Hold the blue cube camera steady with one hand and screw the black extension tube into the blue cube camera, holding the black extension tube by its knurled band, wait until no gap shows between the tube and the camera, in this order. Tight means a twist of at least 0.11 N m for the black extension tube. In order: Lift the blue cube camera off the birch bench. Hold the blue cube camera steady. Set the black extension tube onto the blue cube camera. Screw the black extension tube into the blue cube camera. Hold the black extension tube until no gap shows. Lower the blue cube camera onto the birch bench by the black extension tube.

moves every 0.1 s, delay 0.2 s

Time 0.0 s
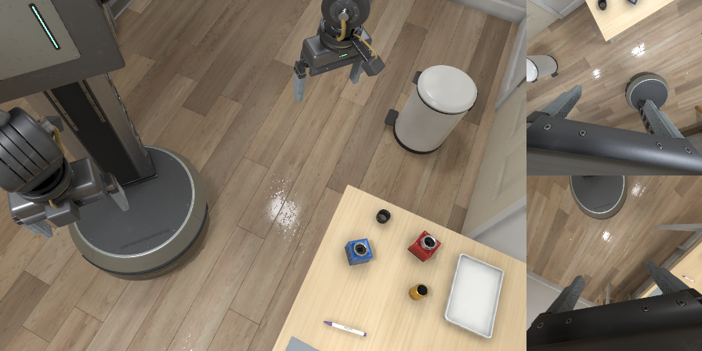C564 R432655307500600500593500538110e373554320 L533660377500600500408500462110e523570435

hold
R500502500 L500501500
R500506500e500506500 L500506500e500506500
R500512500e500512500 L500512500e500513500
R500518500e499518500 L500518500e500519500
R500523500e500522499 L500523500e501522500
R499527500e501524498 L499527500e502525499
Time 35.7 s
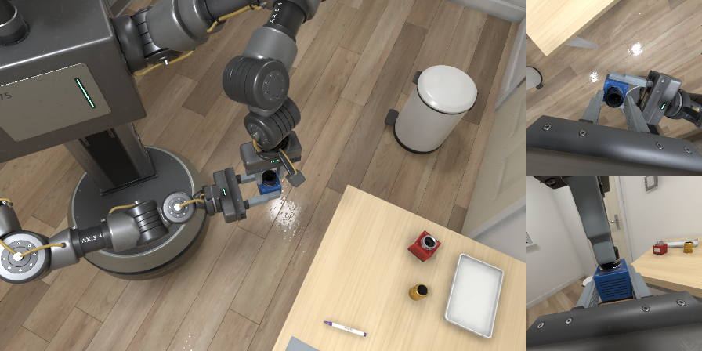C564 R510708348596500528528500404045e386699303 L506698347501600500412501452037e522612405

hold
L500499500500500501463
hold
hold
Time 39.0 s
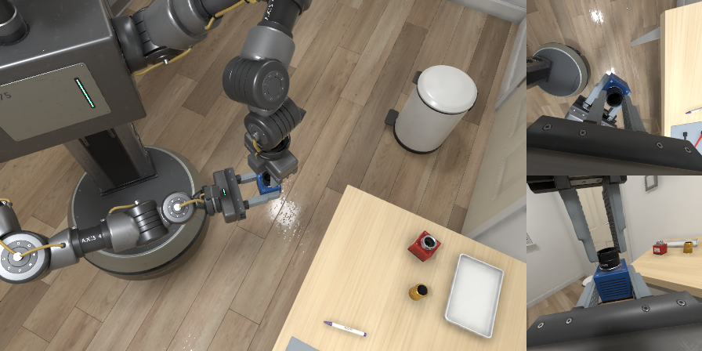C564 R510708348596500528528500404045e386699303 L506698347500600500544500410029e518606405

L499499500500560500500
L500500500500557500510
L500500500500537500508
hold
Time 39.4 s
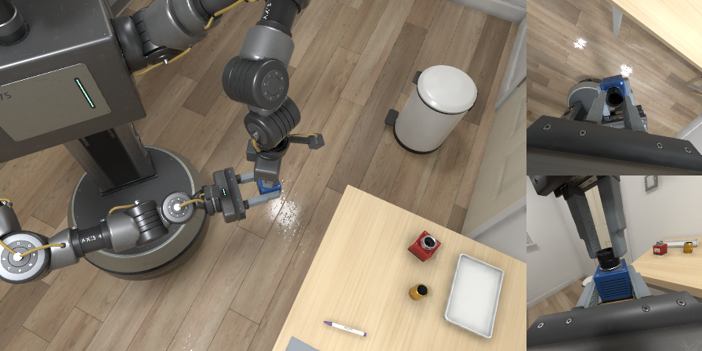C564 R510708348596500528528500404045e386699303 L506698347500600500464500407029e517605405

hold
hold
hold
hold
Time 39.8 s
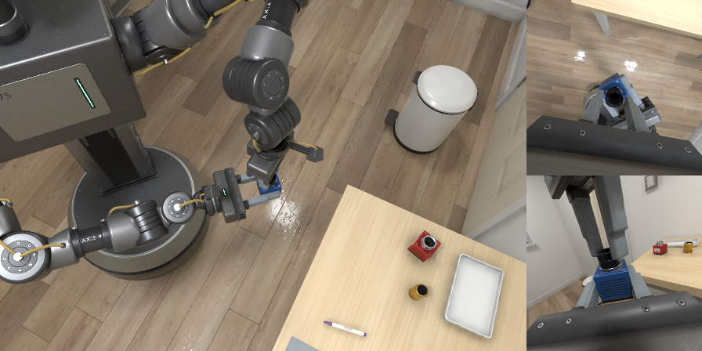C564 R510708348596500528528500404045e386699303 L506698347500600500452500412037e516605405

hold
L500499500500477500500
L500499500500454500500
L500500500500441500500e504505500
L499500500500440500500
L499500500500440500500
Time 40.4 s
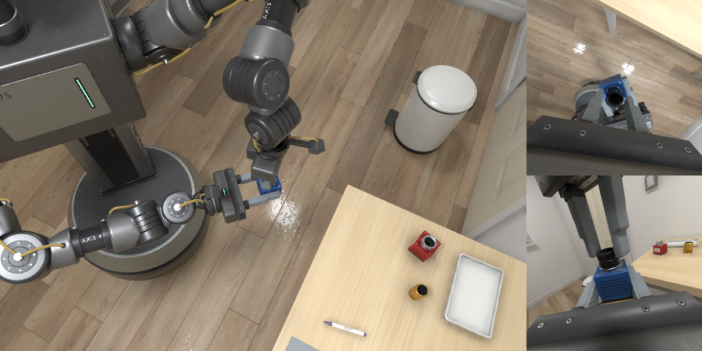C564 R510708348596500528528500404045e386699303 L506698347500600500490500400037e517605405

L500499501500440500500
L499499501500440500500
L499500500499440500500e505505501
L499500500500440500500
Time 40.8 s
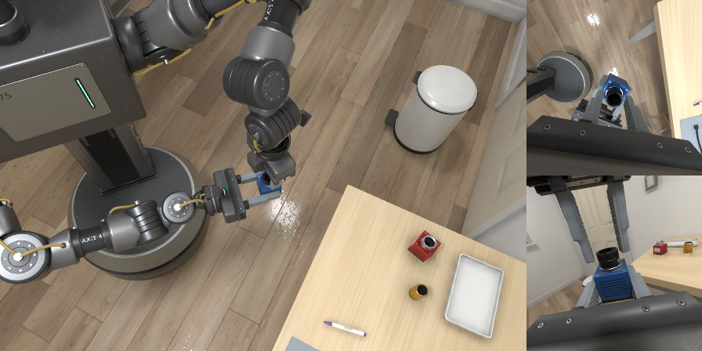C564 R510708348596500528528500404045e386699303 L506698347500600500567500426037e518606405

L500500500500440500500
L500500500500440500500
L499500500500440500500e503504500
L499500500500440500500
